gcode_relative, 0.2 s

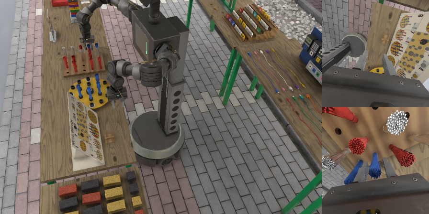R 375 -576 893, 0 0 -100, 91 -42 0, 42. L 420 319 1123, 0 0 -100, 98 -19 0, 42. Base. Camera 703 1362 2343, -31 -58 -75, -90 43 4

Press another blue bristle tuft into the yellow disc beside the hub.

T1 G91 G1 X-0.7 Y0.4 Z-0.7
